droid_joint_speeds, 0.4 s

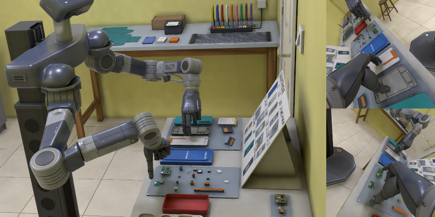R joints 76 72 -84 105 108 -82 -62, 371 -225 73, 0 2 -100, 1 100 2, 72, tips 15 -12 123, 15 105 124, 6 43 75, -10 40 66, -21 39 60. L joints 48 65 -75 95 88 -85 -47, 440 135 49, 0 12 -99, 0 99 12, 79, tips 15 0 125, 24 -94 126, 6 -93 125, -10 -40 66, -21 -39 60. Torso joints 495. Base. Camera 700 -1602 895, -19 90 -40, 98 17 -8

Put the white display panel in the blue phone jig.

[0.00, 0.00, 0.00, 0.00, 0.00, 0.00, 0.00, 0.26, 0.000, 0.000, 0.000, 0.000, 0.000, 0.000, 0.000, 0.000, 0.000, 0.000, 0.000, 0.000, 0.000, 0.000, 0.000, -0.02, -0.07, -0.06, -0.04, -0.08, 0.06, -0.03, 0.18, 0.000, 0.000, 0.000, 0.000, 0.000, 0.000, 0.000, 0.000, 0.000, 0.000, 0.000, 0.000, 0.000, 0.000, 0.000, 0.000, 0.000, 0.000, 0.000]
